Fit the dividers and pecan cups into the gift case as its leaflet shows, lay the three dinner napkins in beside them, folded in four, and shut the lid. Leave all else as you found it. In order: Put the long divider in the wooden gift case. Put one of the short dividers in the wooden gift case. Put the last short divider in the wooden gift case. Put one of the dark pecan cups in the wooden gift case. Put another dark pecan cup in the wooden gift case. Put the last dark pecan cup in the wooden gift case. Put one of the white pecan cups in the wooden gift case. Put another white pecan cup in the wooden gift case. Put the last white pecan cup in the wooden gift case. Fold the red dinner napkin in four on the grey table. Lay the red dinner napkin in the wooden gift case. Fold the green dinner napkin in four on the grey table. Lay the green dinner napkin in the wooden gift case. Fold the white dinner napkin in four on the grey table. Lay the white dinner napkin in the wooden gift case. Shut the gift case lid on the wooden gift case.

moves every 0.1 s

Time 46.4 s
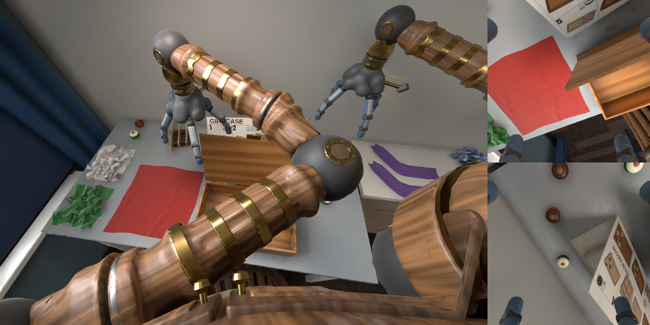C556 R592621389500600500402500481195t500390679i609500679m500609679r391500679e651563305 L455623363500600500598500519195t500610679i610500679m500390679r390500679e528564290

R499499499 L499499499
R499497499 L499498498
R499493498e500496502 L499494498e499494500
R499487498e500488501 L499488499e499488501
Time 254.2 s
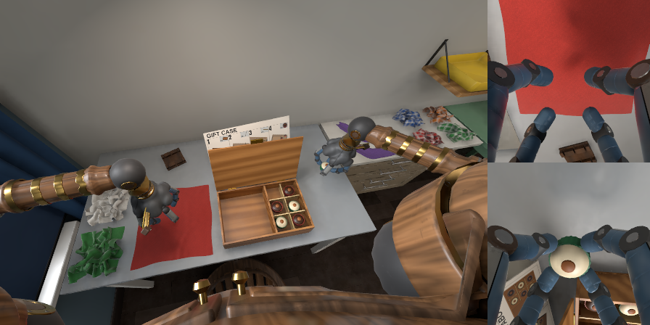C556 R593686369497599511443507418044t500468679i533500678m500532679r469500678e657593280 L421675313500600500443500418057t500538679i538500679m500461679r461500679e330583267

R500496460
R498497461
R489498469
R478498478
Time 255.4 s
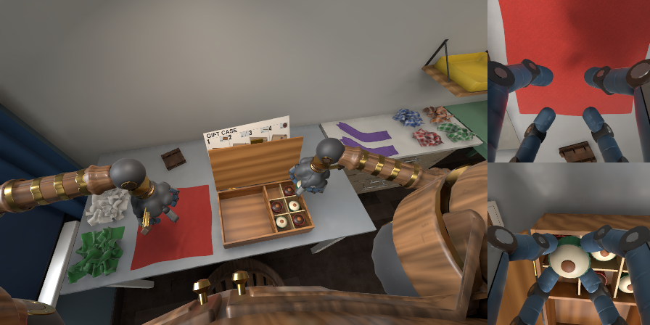C556 R560686347497599510442506418044t500468679i533500678m500532679r469500678e650605287 L421675313500600500443500418057t500538679i538500679m500461679r461500679e330583267

R461503496e478521529
R461504500e475522530
R463504502e474520529
R466505502
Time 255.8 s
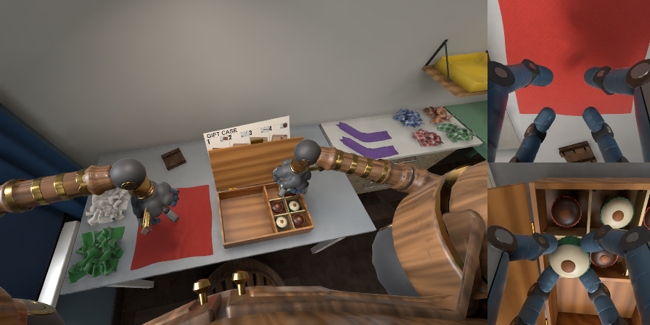C556 R541688346497599510443506418044t500468679i533500678m500532679r469500678e640614300 L421675313500600500443500418057t500538679i538500679m500461679r461500679e330583267

R474508501
R483510501
R491511500
R497512499
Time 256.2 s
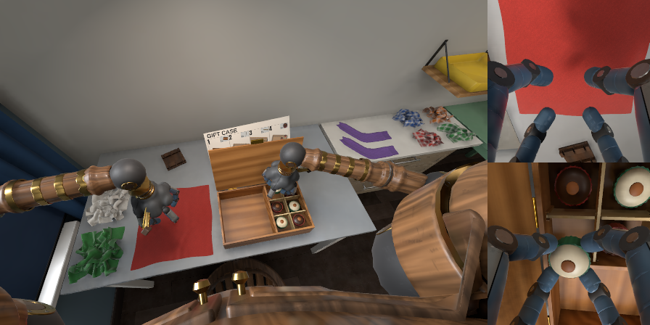C556 R533692347497599510443506418044t500468679i533500678m500532679r469500678e633619306 L421675313500600500443500418057t500538679i538500679m500461679r461500679e330583267

R500509499
R500505499
hold
hold
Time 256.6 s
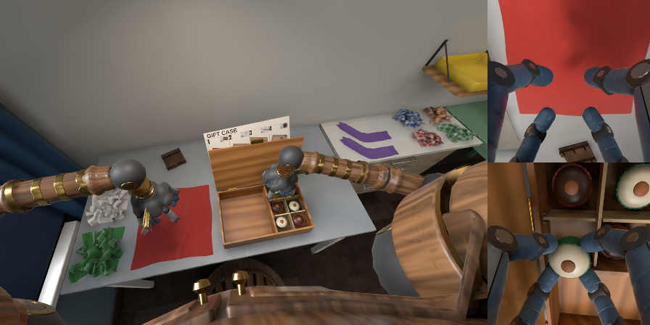C556 R532695347497599510443506418044t500468679i533500678m500532679r469500678e633620305 L421675313500600500443500418057t500538679i538500679m500461679r461500679e330583267

hold
R501500499
R501502499
R501504499
R501505499
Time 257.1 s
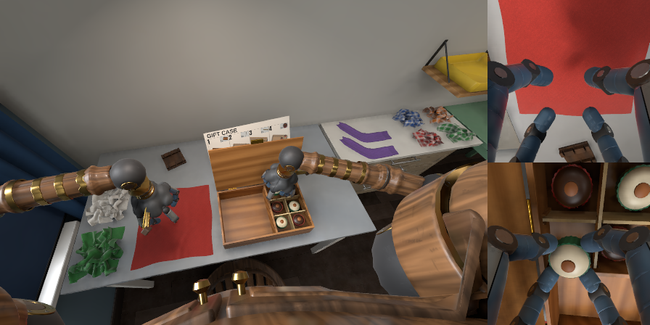C556 R533697347497599510443506418044t500468679i533500678m500532679r469500678e633620305 L421675313500600500443500418057t500538679i538500679m500461679r461500679e330583267

R501506500
R500507500
R500508499
R500508499
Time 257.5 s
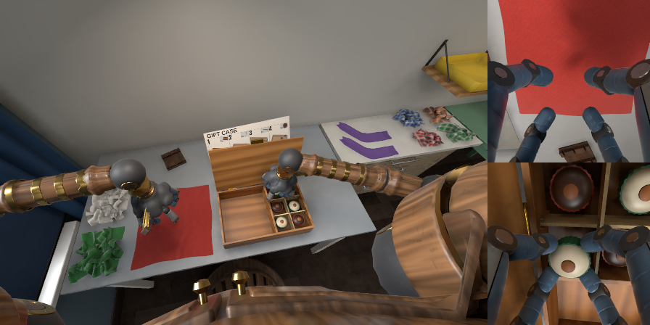C556 R533700347496599510443506418044t500468679i533500678m500532679r469500678e632621304 L421675313500600500443500418057t500538679i538500679m500461679r461500679e330583267

R501507499
R501506499
R500504499
hold
